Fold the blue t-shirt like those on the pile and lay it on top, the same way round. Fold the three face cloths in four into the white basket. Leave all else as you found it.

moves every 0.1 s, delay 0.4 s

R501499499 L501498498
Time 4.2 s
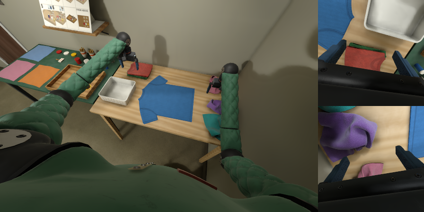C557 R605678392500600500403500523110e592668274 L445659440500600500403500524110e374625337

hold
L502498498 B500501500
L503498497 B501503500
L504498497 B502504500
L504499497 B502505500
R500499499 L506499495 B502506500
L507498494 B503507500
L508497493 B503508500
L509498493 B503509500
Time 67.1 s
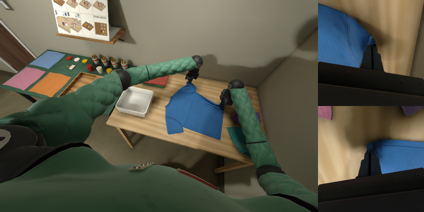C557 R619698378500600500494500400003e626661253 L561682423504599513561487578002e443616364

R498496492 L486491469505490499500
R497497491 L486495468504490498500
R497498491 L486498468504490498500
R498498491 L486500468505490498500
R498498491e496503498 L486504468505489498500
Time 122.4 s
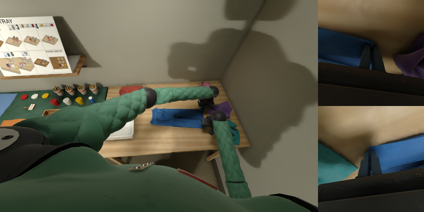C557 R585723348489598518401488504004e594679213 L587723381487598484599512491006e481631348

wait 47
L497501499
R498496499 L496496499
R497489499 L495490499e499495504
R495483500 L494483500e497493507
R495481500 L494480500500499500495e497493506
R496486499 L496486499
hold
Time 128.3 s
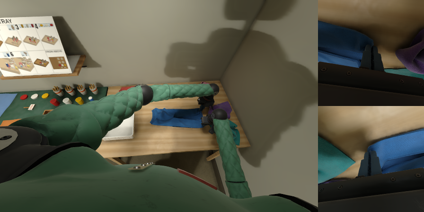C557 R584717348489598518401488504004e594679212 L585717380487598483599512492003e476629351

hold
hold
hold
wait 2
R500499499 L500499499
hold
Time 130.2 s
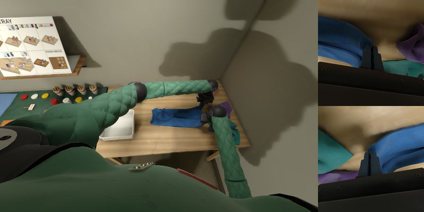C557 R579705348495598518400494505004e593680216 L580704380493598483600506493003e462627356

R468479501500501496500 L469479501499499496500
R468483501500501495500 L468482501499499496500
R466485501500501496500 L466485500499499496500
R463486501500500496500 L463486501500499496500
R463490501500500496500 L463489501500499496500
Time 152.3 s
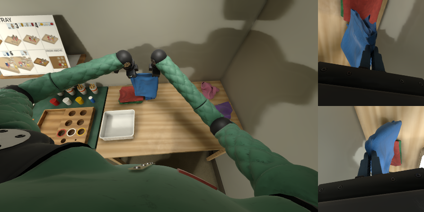C557 R495654415485591538500538408005e586648307 L462654413511591539490462592005e349606327

R518500473 L517499473499500500500
R517500471499501500500e512509482 L517500471499501500500
R517500469e512509481 L518500469
R516501468499500500500e514508481 L517500468499501500500
R516501468499500500500 L515501467
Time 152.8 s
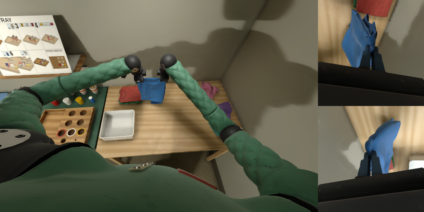C557 R506654403486592536499537407005e596653297 L473654401511592537491464593005e353611328

R514501467 L514501468e506507500
R512501467499500500500 L512501467499500500500
R511502466 L511502466
R508502467499500500500 L508502467499501500500
R507503467 L506502468499501500500
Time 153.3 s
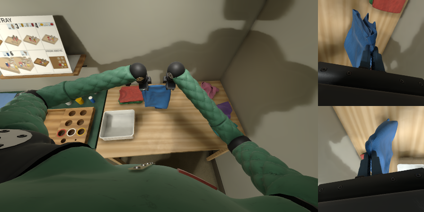C557 R515655386486593535498535406005e605658285 L482655385512593536492465593005e356616328

R505503467499500500500 L505504468499500500500
R505505467498500500500e505508481 L505505467499500500500
R504506468 L505505468498500500500
R504507467499500500500 L505507467
R505507469499500500500 L504507469
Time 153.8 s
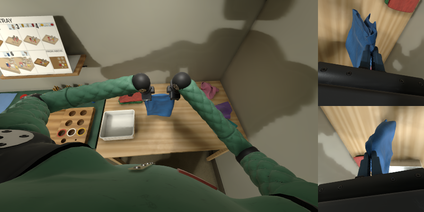C557 R519657368486593534498534406005e612661273 L486658367512593534492467594005e357621325

R504507473499500500500 L504507473499501500500
R503506479 L504505480
R502503486499500500500 L503503485499500500500
R501502493 L501501492
R501500497
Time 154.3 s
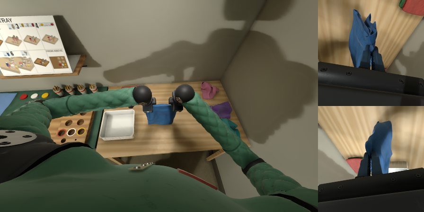C557 R521661352486594532498532405005e617664261 L488661351513594532493468595005e357626321

L500499499
hold
hold
hold
hold
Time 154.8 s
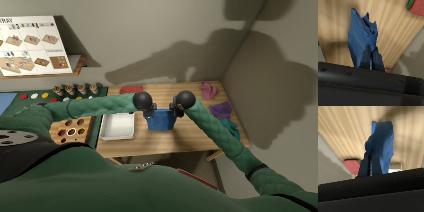C557 R521663347486594531498531405005e618665258 L489663346513594531493470595005e358627321

L501499498
hold
hold
hold
hold
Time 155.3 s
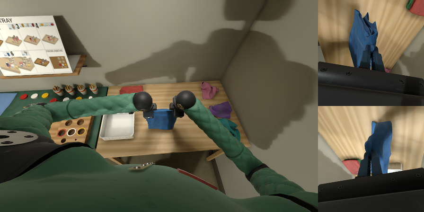C557 R521663347486594531498531405005e618665258 L489663346513594531493470595005e358627320

hold
hold
hold
hold
hold
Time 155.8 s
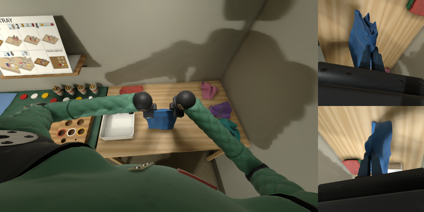C557 R521663347486594531498531405005e618665258 L489663346513594531493470595005e358627320

hold
hold
hold
hold
R501499499 L501500500
R501502503499500500500 L500503503499500500500
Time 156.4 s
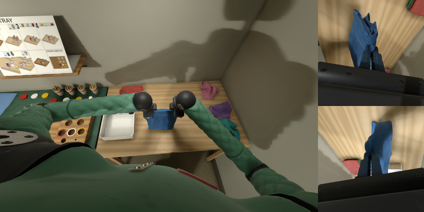C557 R521663347486594531498531405005e618665258 L489663346513594531493470595005e358627320

R500506507498500500500 L500506506498500500500
R500511511496499500500 L500510511497501500500
R500514514495499500500 L500514515496501500500
R500516517495500500500 L500516516495501500500
R500518518495499500500 L500518517494501500500
R500519518495499500500e489500512 L500519518494500500500
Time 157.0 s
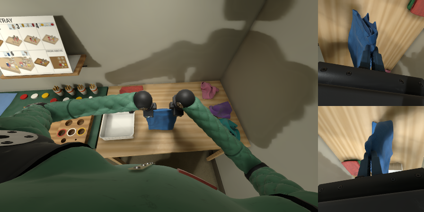C557 R521666350486595527499527404005e617665261 L488667349513595528493473596005e357627321

R500519517495500500500 L500518517495500500500
R500519516495499499500 L500518516495501500500
R500519516495499499500 L499519517495501500500
R500519516495499500500 L499519517495501499500
R500518517496500500500 L500519517495501499500
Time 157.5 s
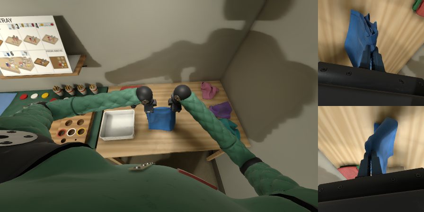C557 R521677360486598517500517401005e612665265 L488677359513598518494483598005e359627321

R500519517495500500500 L500520517495501500500
R500520516495499500500 L500519517495500500500
R500519517495499500500 L500519516495500500500
R500518517495499500500 L500518516495501500500
R500519516495499500500 L500519517495501500500
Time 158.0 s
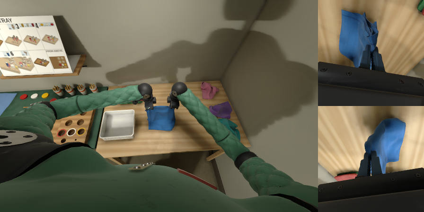C557 R521688370486599507501507400005e607664272 L488689369514599508496493600005e361628323

R499519516494499500500 L500519516494501500500
R500519517494500500500 L499519516494501500500e514503510
R500519517495500500500 L499519517494501500500
R500519516495499500500 L500519517494501500500
R501518516494499499500 L501518515495501500500
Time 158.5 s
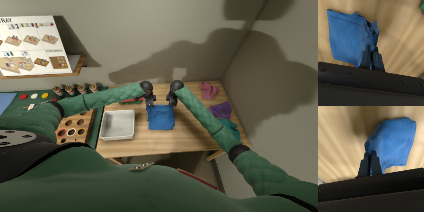C557 R520700380486599496503496400005e601662280 L487700378514599497498504600005e367631325

R501518515493499499500 L500518515494501500500
R500518515493499500500 L500519515492501500500
R500516514493499500500 L500517514492500500500
R501515512493499500500 L501514512494500500500
R501511509495499500500 L500510509495501500500
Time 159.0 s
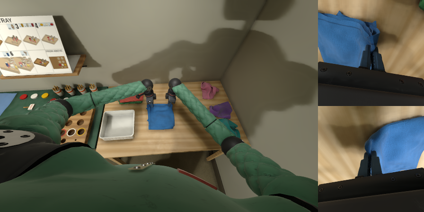C557 R520712389487598484505484401005e593659290 L487712388514598485500515599005e375633329

R500507505497500500500 L500507506496501500500
R500502502 L500503502
hold
hold
hold
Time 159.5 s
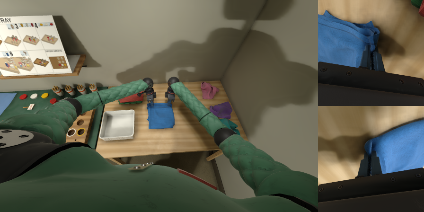C557 R520720395487595473506473404005e586655297 L487720394514595473501527596005e383636332

hold
R501499500499499500500
L501499500
R500498499500500500500
L500499500
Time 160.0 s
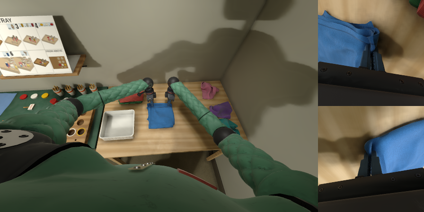C557 R520720396487595473506473404005e586655298 L487720394514595473501527596005e383636333

R501499498
hold
hold
hold
hold
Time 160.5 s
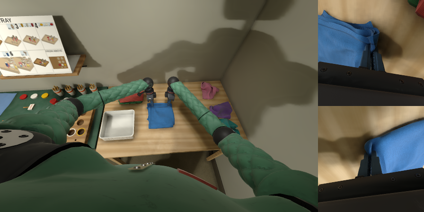C557 R520720396487595472507473404005e585655298 L487720395514595473501527596005e383636333

R501497496500500500510 L501498496500500500510
R501497494500500500521 L501497493500500500521
R501497492 L500496492
R501497493 L500496493
R501497498 L500498498
R500498503 L501498503
R500497507 L501497507
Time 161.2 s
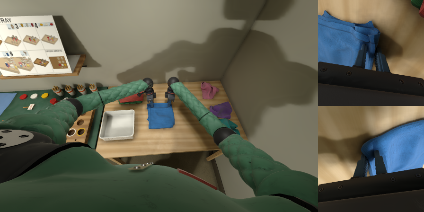C557 R520719394487595472507473404026e586656297 L487720393514595473501527596026e382636332

R501495509 L500495509
R501492511 L500492511
R500488510501501500503 L500488511501501500500
R501477505504506499500 L498481510503506500500
R502468499506512499504 L495474509506511500503
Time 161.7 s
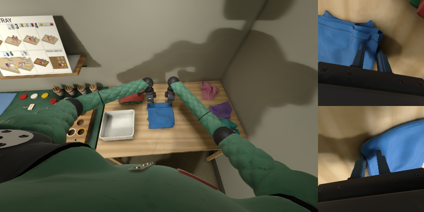C557 R520718396487595472507472404026e585655299 L487719395514595473501528596026e383635333

R502468495507515500500 L494473508507514499500
R502473493507515500500 L494476507507514499504
R501481492506515499500e500510486 L495483505506514499500
R501490490505515499500 L495492502505514499500
R500494484504516498500 L496497500504515498500
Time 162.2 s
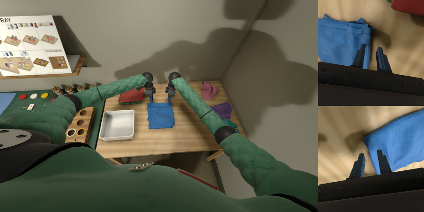C557 R520706398485597481491480402030e589656296 L485709401512597478515520597028e380630336

R500495478503517498500 L497498499503515497500
R498496471503516498500 L497498498502515497500
R497496466503516498500 L497498498502515498500
R496497464503516499500 L497498498502515498500
R495498463502516499500 L496499497502515497500
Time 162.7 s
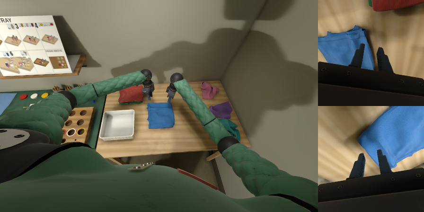C557 R521700391484599495462490408030e591663284 L482705403510598484542511590030e377626337

R494498463502516498500 L496499497502515497500
R493498465502516498500 L497499497502515498500e500495504
R491498469502516498500 L498499497502515498500
R490499472503516498500 L498499498503515497500
R489499478503516498500 L498500497503515497500
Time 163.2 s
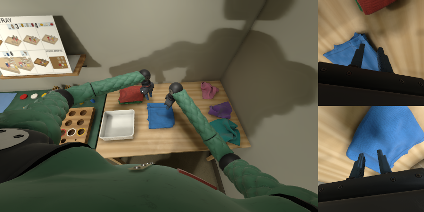C557 R518699373487599505435496424030e590672265 L480705403510598484567505575030e374624338

R486500481501516498500 L497500496502514498500
R482503482501516497500 L497499496502514498500
R480505483501516497500 L498499496502515497500
R476506484501516497500 L499500495502515497500
R474507484501516497500 L499500494502515497500
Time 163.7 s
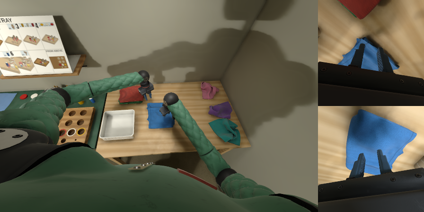C557 R511699359494599512415501447030e583678251 L478705402511598486585498553030e372621339

R471509485501516497500 L499500493502515498500
R469510486501516497500 L499500493502515498500
R470510488501514497500 L500501494502513498500
R472509490501513497500 L500501494502512498500
R477508493501510498500 L500501494502510498500
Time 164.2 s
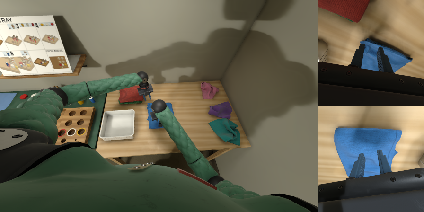C557 R498704351504599514403507476030e567682244 L477706399512598486596492526030e370620338

R484505496501507499500 L500500495501506499500
R492502497 L501499497500503499500
hold
hold
hold
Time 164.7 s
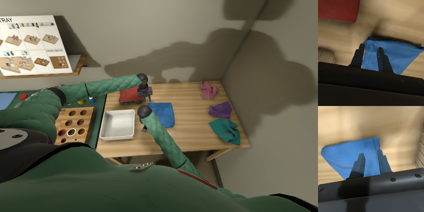C557 R484709347512598514401512498030e552682240 L477707397513598487599488506030e369619337

hold
hold
R500499499 L500498498
hold
hold
hold
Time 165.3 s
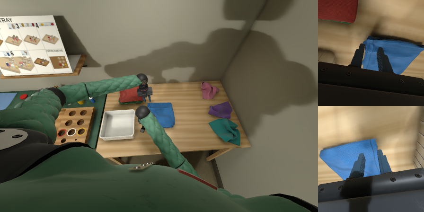C557 R483709347512598514401512499030e551682240 L477707397513598486599487505030e369619337

R500509499500500502495 L501506498500500501496
R499520499500500504500 L502514497
R499523499 L502518497
R500520499 L500517499
R500517498 L500516499
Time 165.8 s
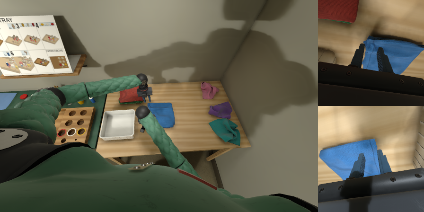C557 R483711347511598514401511498030e551683240 L477709397513598486599488505030e369620337

R501513499 L501513499
R501509499 L501508498
R501506499500500500496 L501504499501500500496
R501503499 L501501499
R502502499500500500493 L502500499500500500491
